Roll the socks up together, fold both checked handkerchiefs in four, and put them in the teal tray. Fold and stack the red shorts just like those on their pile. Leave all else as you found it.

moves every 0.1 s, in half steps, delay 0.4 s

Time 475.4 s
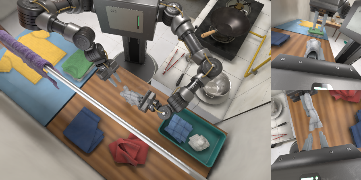C568 R475703341541585467438500422024e391626387 L492707331417514554554500584002e593681351

hold
hold
hold
hold
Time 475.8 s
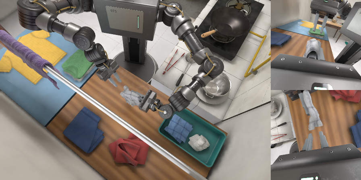C568 R475703341541585467438500422024e391626387 L492706330416514552553500585002e594681351

hold
hold
hold
hold
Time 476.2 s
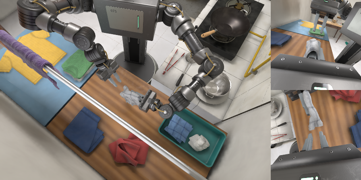C568 R475703341541585467438500422024e391626387 L492706330416514552553500585002e594681351

hold
L502498499500498500500
L505498495500494500500
L510496493500488500500
L516496488500484500500
L521494483498478499500
L526494480499474498500
L529494479501470498500
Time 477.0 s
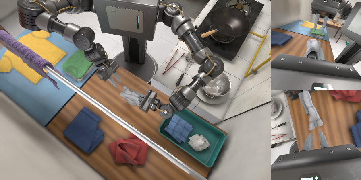C568 R475703341541585467438500422024e391626387 L493706330415514550550500586002e596681352

L529494479500470500500
L529494477500470500500
L529494477500470500500
L529496479501470498500
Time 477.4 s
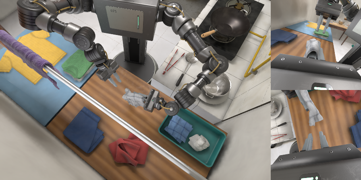C568 R475703341541585467438500422024e391626387 L497705326408515537537500593002e605683358

L528496481498470499500
L530498483498472499500
L530500483500472500500
L530502483501470498500
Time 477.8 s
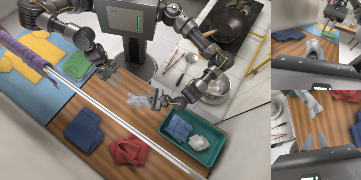C568 R475703341541585467438500422024e391626387 L502704322403515520520500598002e611684363

L530502483501470498500
L530502483500470500500
L530502483500470500500
L530504483501470498500
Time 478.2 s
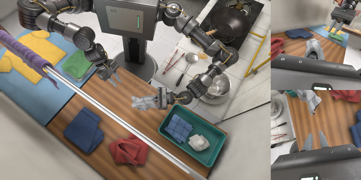C568 R475703341541585467438500422024e391626387 L508704318401516498498500600002e620684372

L529502485501470498500
L529502485500472500500
L529502485500470500500
L527502485500470500500
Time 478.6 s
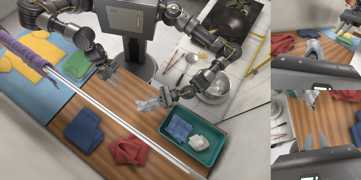C568 R475703341541585467438500422024e391626387 L514704315404517478478500597002e626684378

L527502487500470500500
L524502488500472500500
L524504488500472500500
L524504488500470500500
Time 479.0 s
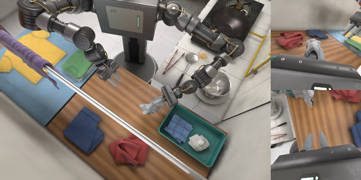C568 R475703341541585467438500422024e391626387 L520705312410517459459500591002e629684383

L524502488500472500500
L521502491500474500500
L517502492500480500500
L512500493500484500500
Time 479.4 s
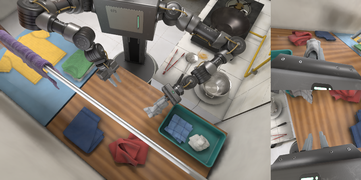C568 R475703341541585467438500422024e391626387 L525705309420517443442500581002e631684386

L507500496
L504500499500496500500
hold
hold
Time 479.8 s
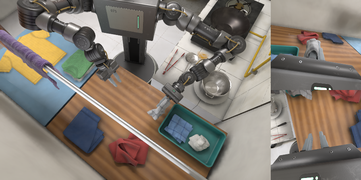C568 R475703341541585467438500422024e391626387 L529706307430517431430500571002e632685387

hold
hold
hold
L501500498500498500500
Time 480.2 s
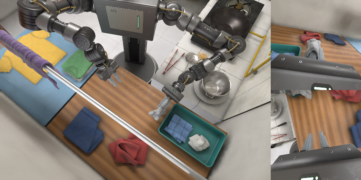C568 R475703341541585467438500422024e391626387 L530706307432518429428500569002e632685388

L503502497
L508508494498496501500
L513512489498496501500
L519518483495492503500
L524520480495492503500
L527522479495490503500
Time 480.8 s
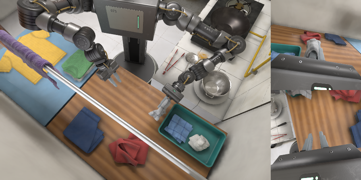C568 R475703341541585467438500422024e391626387 L530706307432518428427500569002e632685388

L527520477497492503500
L527516477498492501500
L529512477500494500500
L532510476
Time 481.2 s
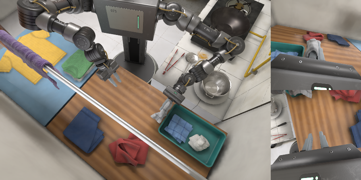C568 R475703341541585467438500422024e391626387 L533709304435515425424500566002e632687388

L532508476502496499500
L532508476
L532506476501496498500
L532506476501496498500
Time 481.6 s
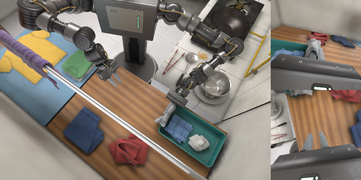C568 R475703341541585467438500422024e391626387 L539713299439513422421500562002e632688389

L532508476502494499500
L529510477505496497500
L529512477507498496500
L529516477511498491500
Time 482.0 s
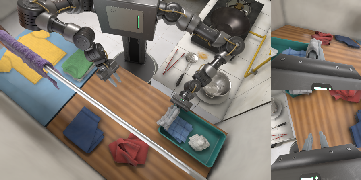C568 R475703341541585467438500422024e391626387 L545714294440514421420500560002e632688390

L529520479516498488500
L529524479518498487500
L526526480520500487500e496480486
L523528484520500487500e492486483
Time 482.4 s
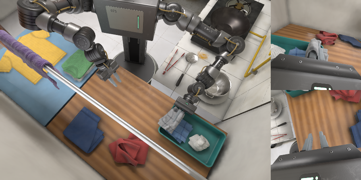C568 R475703341541585467438500422024e391626387 L552717289443518420419500558002e633686390

L521528485522498488500e492486483
L518530488522498488500
L518528488522498488500
L515526490520498489500
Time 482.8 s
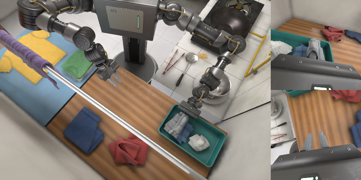C568 R475703341541585467438500422024e391626387 L556721286445531422418500558002e632684388

L512520493517498492500
L509514496512500495500
L505508497
L501502498502500499500
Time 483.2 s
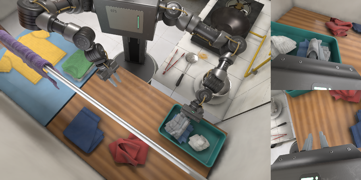C568 R475703341541585467438500422024e391626387 L561727283449548428418498557002e630682384

L500502500
hold
hold
hold
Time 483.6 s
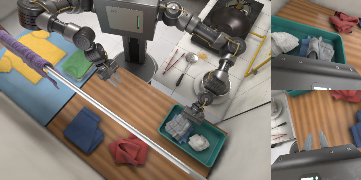C568 R475703341541585467438500422024e391626387 L562730282451554432418497557002e629682382

L500498500501498498540
L499498502501498498540
L498498501501498498540
L498500501501498496540
L498500501501496496500
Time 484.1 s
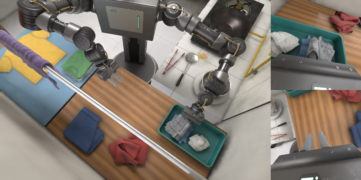C568 R475703341541585467438500422024e391626387 L562730282452555432417497556006e629682382

L499500502502496494500
L499500502504496495500
L500500500503496497500
L500500500502496499500
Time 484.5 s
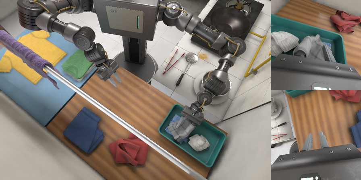C568 R475703341541585467438500422024e391626387 L562730282454556431416499555060e628681381

L500500500501498498500
hold
hold
L499500502
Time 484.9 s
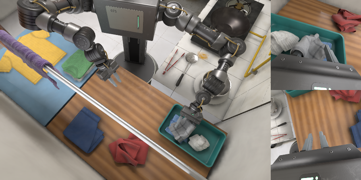C568 R475703341541585467438500422024e391626387 L562730282457558431415500553060e628681381

L501500502502500499500
L506500508507500496500
L509500511510502493500
L514498516515502490500
L517498519518504488500
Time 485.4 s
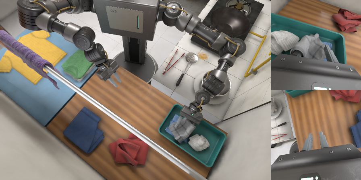C568 R475703341541585467438500422024e391626387 L562730282458559431415500552060e628681380

L519496522520504489500
L519498522520504487500
L521496522520504487500
L523494521521504485500
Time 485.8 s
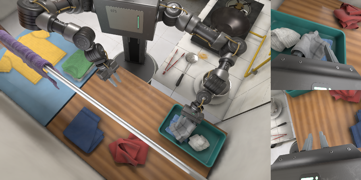C568 R475703341541585467438500422024e391626387 L564730284460566436415501553060e627679380

L525494522520504487500
L525492522520504487500
L523488521518502488500
L518482518513502491500
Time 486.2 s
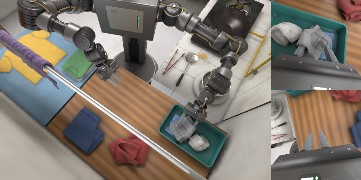C568 R475703341541585467438500422024e391626387 L568729289465577447417500556060e626676378

L514478516508500494500
L511474513505500495500
L509470513
L507472510502500499500
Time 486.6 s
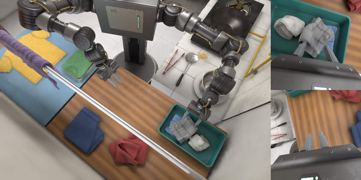C568 R475703341541585467438500422024e391626387 L573727293471586458418500558060e624671375

L506474510502500499500
L506478508e499480502
L503484505e499480502
Le503484505
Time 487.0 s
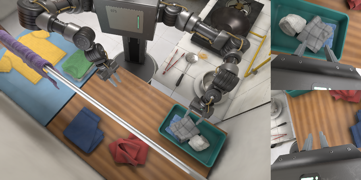C568 R475703341541585467438500422024e391626387 L575722295472588460418500558060e624669375

hold
hold
hold
L498498501500500500480
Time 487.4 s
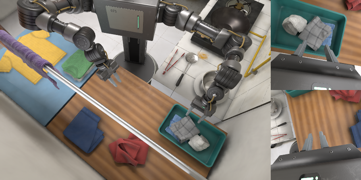C568 R475703341541585467438500422024e391626387 L576719297473588461418500558060e624665375

L494496500
L482492499498500501500
L470488498495500505500
L451480497490502507500
L437476497487502509500
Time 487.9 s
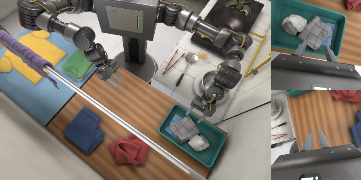C568 R475703341541585467438500422024e391626387 L576719297473588461418500558060e624665376

L422476497485500510500
L416480497484500512500
L415490499484500512500
L415498499484502512500
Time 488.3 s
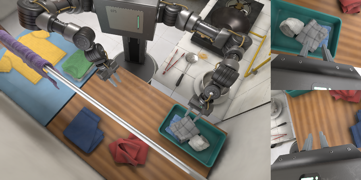C568 R475703341541585467438500422024e391626387 L569716296470585457419500558040e624665375

L415508501484500512500
L412514502482500512500
L412518504484500512500
L414518503484500512500
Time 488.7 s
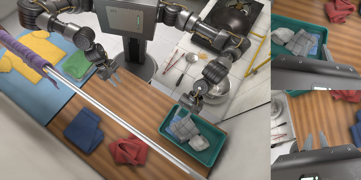C568 R475703341541585467438500422024e391626387 L555713296464579450419500558040e622666373

L414518503484500512500e477524473
L416520503484500512500e472526473
L420518504485502510500
L424516503485502510500
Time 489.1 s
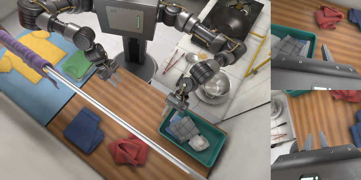C568 R475703341541585467438500422024e391626387 L538715296459570442419500558040e619671369

L439512501488500507500
L456510500492500506500
L475506501495500505500
L487504502
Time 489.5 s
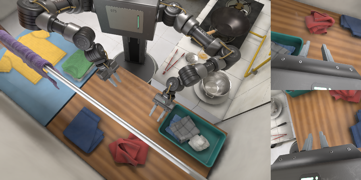C568 R475703341541585467438500422024e391626387 L522719297454560435419500558040e613676364

hold
hold
hold
L500500500500500500485
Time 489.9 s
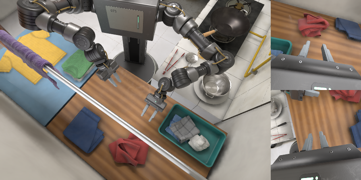C568 R475703341541585467438500422024e391626387 L512721297451554431419500558040e608681360

L498500499501498502500
L497500497505494505500
L495502496508490509500
L491502495511486513500
L490504493514482516500
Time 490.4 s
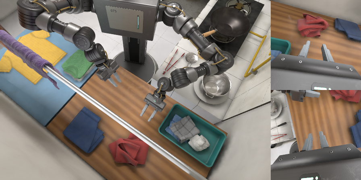C568 R475703341541585467438500422024e391626387 L511721297451553431419500558040e608681360

L488506492517478519500
L488506492519476522500
L486506492518474524500
L486506492519474522500
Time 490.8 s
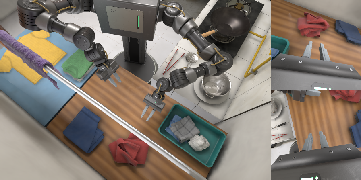C568 R475703341541585467438500422024e391626387 L510721296452554431415491552025e606682358

L486506492519474522500
L486504492521474522500
L486506492520474524500e475496485
L486506492518474524500
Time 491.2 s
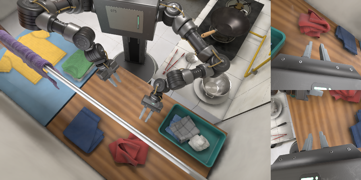C568 R475703341541585467438500422024e391626387 L508722295455556430411475538025e602682356

L486506492519474522500
L486506492519474522500
L486506492519474522500
L486510492518474524500
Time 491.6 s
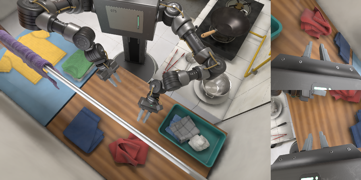C568 R475703341541585467438500422024e391626387 L505724293458558430411457517025e597683353

L488510490518474524500
L489514488518472524500
L489516487516472523500
L487520486514472523500
